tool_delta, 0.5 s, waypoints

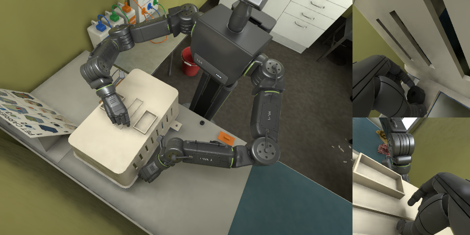R -117 605 277, 17 95 -26, 54 -30 -78, 16, tips 13 20 104, 13 61 105, 5 36 63, -8 34 56, -18 33 50. L -28 753 114, -7 100 -4, 81 8 57, 19, tips 13 -18 105, 13 -62 105, 5 -36 62, -8 -34 55, -18 -32 50. Base. Camera 903, 11 89 45, 99 -12 0

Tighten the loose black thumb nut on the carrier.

R499497511500501500522t497477501i500500499m500500500r500500500l501500499 L500499501500500500481t501482496i502518495m500500498r500500498l501499498 B500500500
